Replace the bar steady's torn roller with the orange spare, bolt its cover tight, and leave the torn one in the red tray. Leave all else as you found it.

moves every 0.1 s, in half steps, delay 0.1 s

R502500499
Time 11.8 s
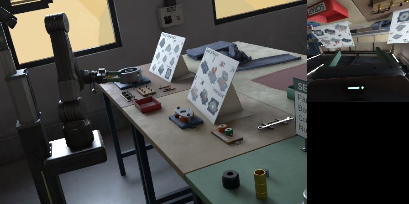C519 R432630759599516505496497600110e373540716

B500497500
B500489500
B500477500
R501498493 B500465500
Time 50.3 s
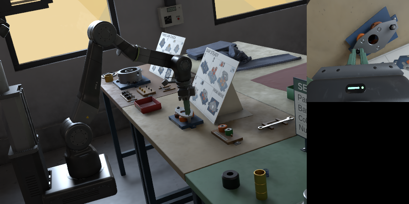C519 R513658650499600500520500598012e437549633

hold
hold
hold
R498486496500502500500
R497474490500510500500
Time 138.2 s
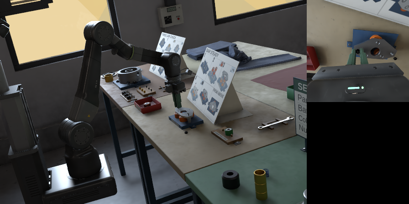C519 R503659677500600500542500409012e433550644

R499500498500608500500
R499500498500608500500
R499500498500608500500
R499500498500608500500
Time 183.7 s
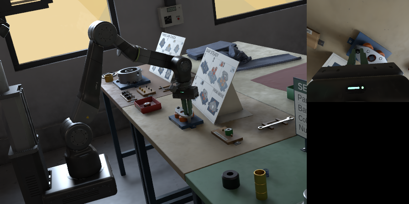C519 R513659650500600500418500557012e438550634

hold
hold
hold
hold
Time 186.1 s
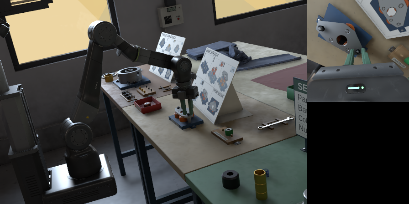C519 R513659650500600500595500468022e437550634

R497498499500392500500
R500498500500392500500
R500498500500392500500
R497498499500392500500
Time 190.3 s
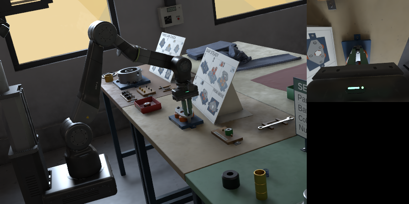C519 R513660650500600500404500474012e438550634

R499498498499608498500
R499498498499602498510
R499498498500564500500
R499498498500524500500
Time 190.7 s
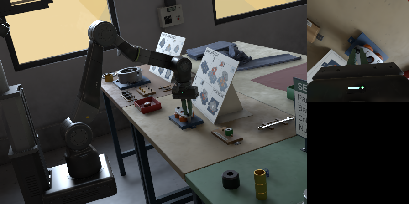C519 R513660650500600500413500550012e438550634

hold
hold
hold
R497500499500492500500
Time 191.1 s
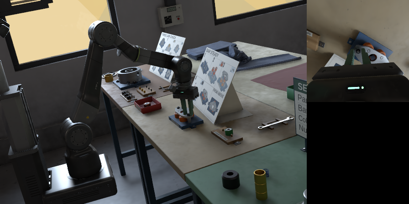C519 R513660650500600500419500559022e438550634

R497500499500454500500
R497498499500414500500
R497498499500396500500
R497498499500392500500
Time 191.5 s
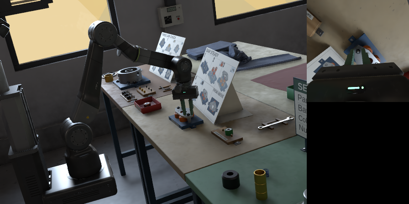C519 R513660650500600500402500520022e438550634

R498500501500392500500
R500498500500392500500
R499498498500392500500
R497498499500392500500
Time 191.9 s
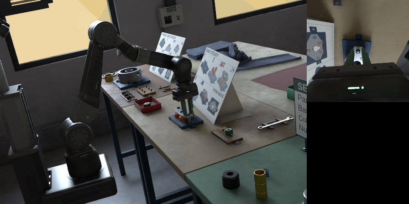C519 R513660650500600499418500443022e438550634

R497498499500392500500
R497498499500392500500
R499498498500392500500
R499498498500392500500
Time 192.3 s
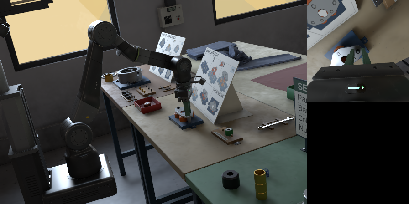C519 R513660650500600500484500401022e437550634

R499498498500392500500
R497500499500392500500
R497500499500392500500
R497498499500392500500
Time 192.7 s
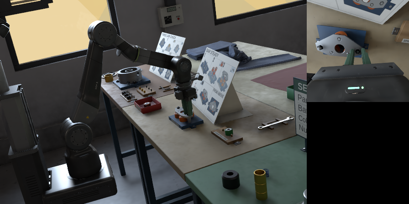C519 R513660650500600500568500426022e437550634

R497498499500392500500
R498498501500392500500
R500498500500392500500
R499498498500392500500
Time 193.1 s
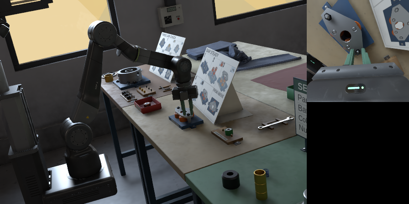C519 R513660650500600500600500498022e438550634

R497498499500392500500
R497498499500392500500
R497500499500392500500
R499500498500392500500
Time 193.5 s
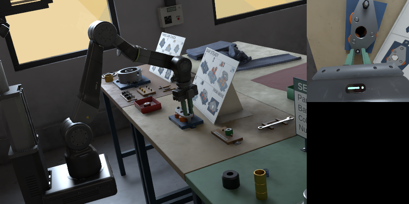C519 R513660650500600500571500570022e438550634

R497498499500392500500
R497498499500398500500
R497498499502436499500
R499500498502476499500
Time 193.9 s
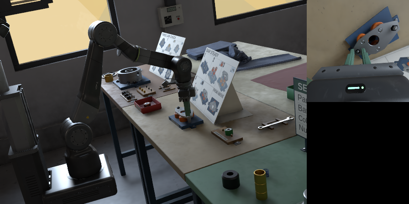C519 R513660650499600500514500599022e438550634

hold
R497498499500500500478
hold
hold
hold
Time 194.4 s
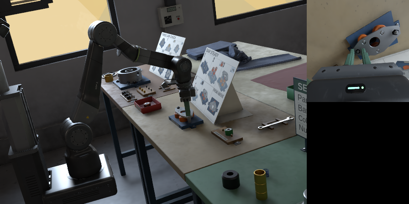C519 R513660650500600500509500600022e437550634

hold
hold
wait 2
R499500498499546498500
R499500498499590498500
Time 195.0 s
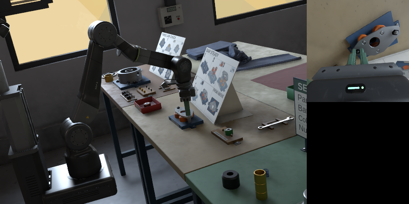C519 R513660650500600500509500600012e437550634

R499500498500606500500
R499500498500606500500
R499500498500606500500
R499500498500606500500
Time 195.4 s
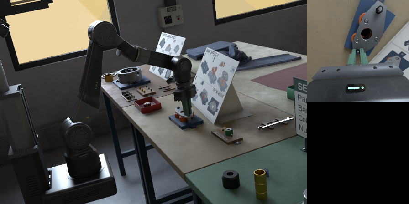C519 R513660650500600500579500561012e437550634

R499500498500608500500
R499500498500608500500
R499500498500606500500
R499500498500606500500
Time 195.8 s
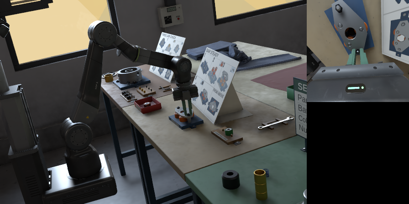C519 R513660650500600500600500496012e437550634

R499500498500608500500
R499500498500608500500
R499500498500606500500
R499500498500606500500
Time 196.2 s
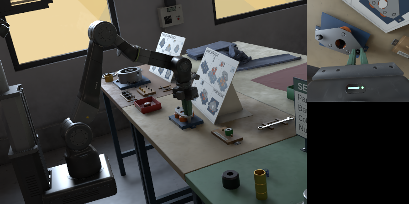C519 R513660650500600500567500425012e438550634

R497500499500608500500
R497500499500608500500
R497500499500608500500
R497500499500606500500
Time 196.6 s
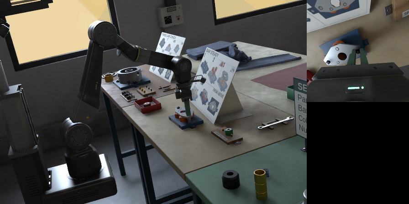C519 R513660650500600500493500400012e438550634

R497500499500606500500
R497500499500608500500
R497500499500608500500
R497500499500606500500
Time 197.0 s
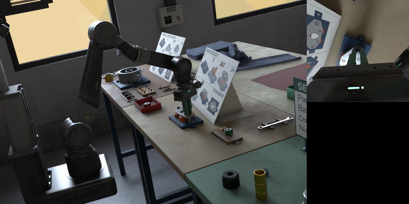C519 R513660650500600500418500443012e438550634

R497500499500606500500
R498500501500600500500
R498500501500564500500
hold
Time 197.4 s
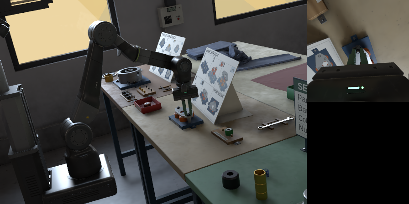C519 R513660650500600500400500507012e438550634

hold
hold
R500500500500502500512
hold
hold
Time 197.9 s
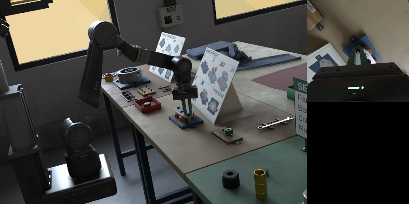C519 R513660650499600500401500517012e438550634

hold
hold
R497498499
R497490499
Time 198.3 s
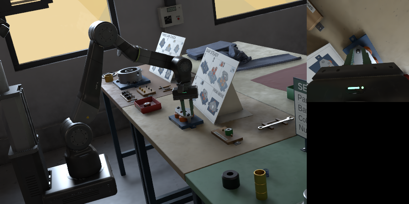C519 R513660650499600500402499517024e438550634

R497480499
R503464494501494497503
R517444484501486497500
R539442471501470493500
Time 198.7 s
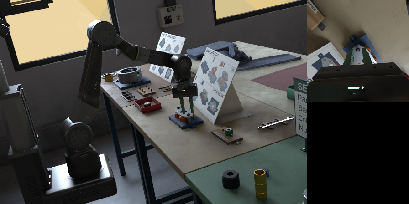C519 R514655649501600500401501514027e435548632

R563462456501452488500
R578482446500440487500
R585494442499436485500
R586498444496436484500
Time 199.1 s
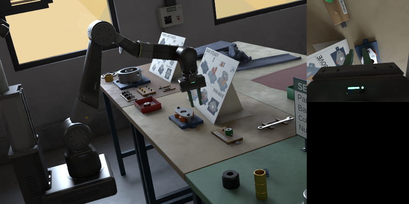C519 R526648641507600502402507484027e439549629

R586498445494434485500
R588498449493434483500
R591500454492434481500
R593500458490434481500
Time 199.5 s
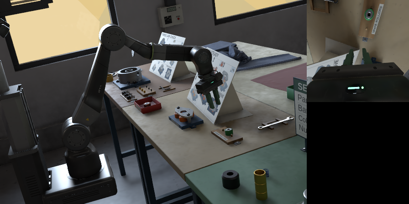C519 R548647628518598505426517435027e452557624

R595498461488436481500
R596498463485436481500
R596498467485436481500
R598498471484438479500
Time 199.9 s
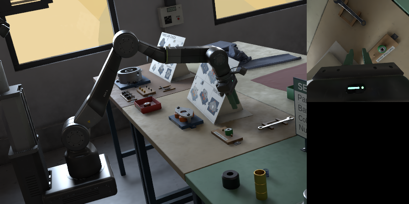C519 R566647621527596507462517409027e461563622

R599498477482438478500
R596506481480442479500
R591522484481446481500
R572542487484456483500
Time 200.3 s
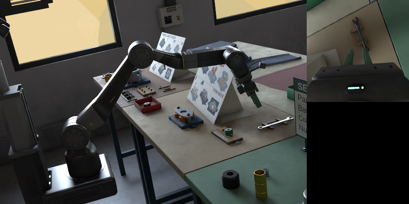C519 R587648615537592509508507401027e475577619

R547558491489472488500
R523556497494486494500
R507542501498494496500
R500524500
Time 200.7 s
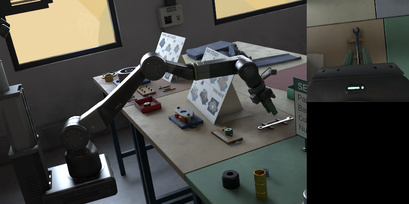C519 R599659613542590511531497405027e483589618

hold
hold
hold
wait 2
R496498502
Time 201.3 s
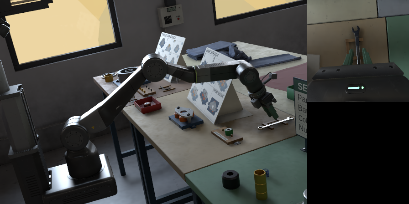C519 R599662613543590511532497405027e484590618

R497498504
hold
hold
hold
R497510499
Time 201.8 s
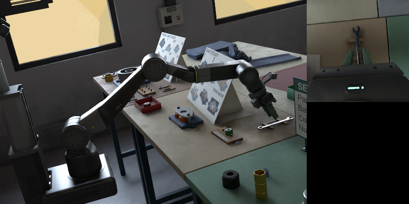C519 R599662613543590511532497405027e484590618

R496522497
R497530499
R497528499
R496524502
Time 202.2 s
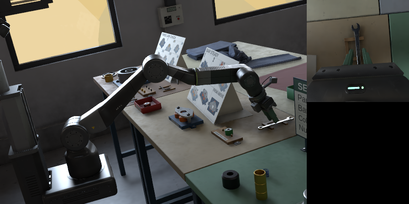C519 R599668613542590511532497405027e485591618

R498518501
R498510501
hold
hold
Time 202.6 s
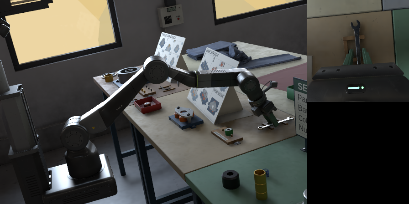C519 R599671613542590511532497405027e485592618

R497498499500498500473
hold
R498498501
hold
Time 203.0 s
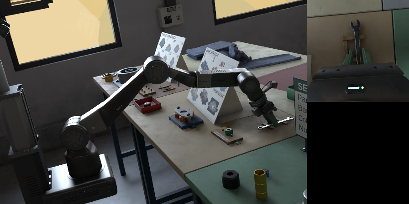C519 R599671613542590512533497406027e485592618

hold
hold
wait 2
R497486499
R497470499
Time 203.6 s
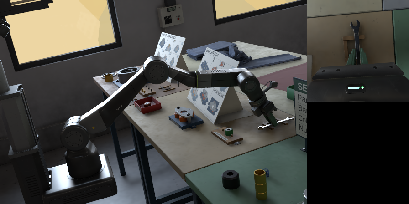C519 R599671613542590512533497406012e485592618

R498442501
R496422500
R483410493496492502500
R466416482494480506500
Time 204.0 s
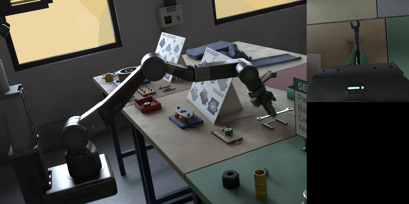C519 R598656612541590511535496406012e482587617

R440442468491464509500
R417474458490452512500
R403492458489444513500
R400498465490438515500
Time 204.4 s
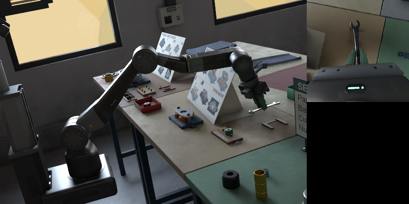C519 R585649605532593516559494419012e477579613

R399500476493432513500
R399500488496430514500
R399498506499428512500
R403498522503428510500
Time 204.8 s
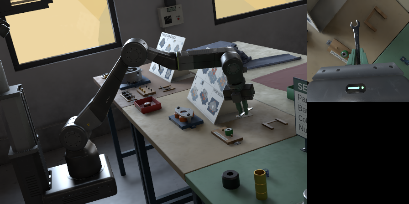C519 R561648602511596524593498464012e467568608

R409500537506428508500
R412500551508430507500
R417500566513432507500
R426500578514434506500
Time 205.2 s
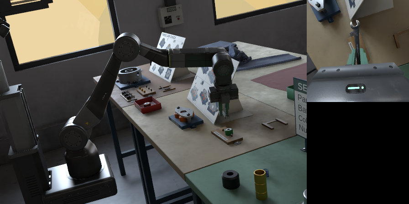C519 R543648612492595531599503515012e461562611

R433504583516438505500
R439512582517446502500
R454532563514460501500
R471550540510476502500
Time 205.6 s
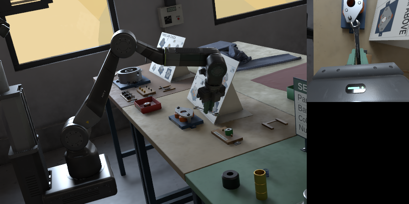C519 R531651626479591535587501550012e459561616

R487548518505488502500
R494534506
R498514501
hold
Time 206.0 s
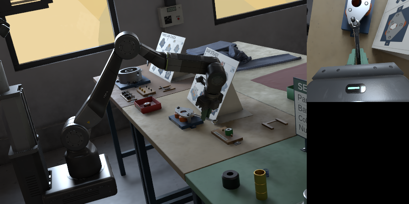C519 R529660630475590536582500557012e461563618

hold
R493500504
R489500508
R487498509
R485498510
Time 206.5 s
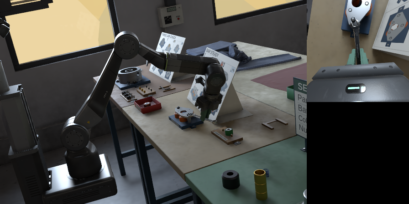C519 R528660631475590536582500557012e461563618

R486498512
R487498509
R492498506
R496498502
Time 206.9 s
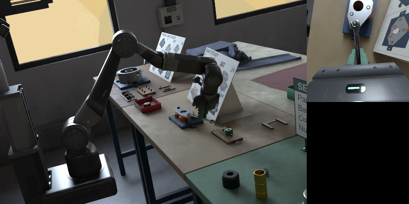C519 R526660633475590536582500557012e459561619

hold
hold
R490498498502510499500
R483498493502520499500
R477498492500530500500
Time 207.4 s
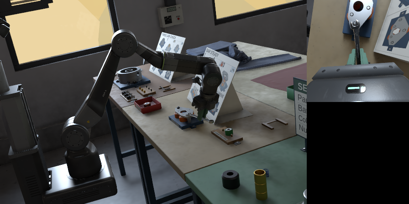C519 R525660632476590537584500555012e458560619

R474498489501536502500
R470498491501538502500
R469498492501540502500
R468498494501540502500
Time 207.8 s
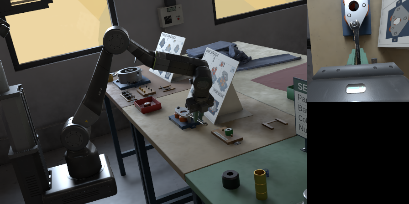C519 R521660630487590541595499532012e451555616

R467498497501538502500
R468498499501538502500
R466498500501540502500
R465498503501540502500
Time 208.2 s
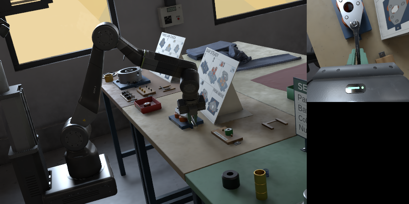C519 R515660629499590543600499504012e442550615

R464498505502540504500
R465498507504540503500
R466498509503540501500
R465498512501540502500
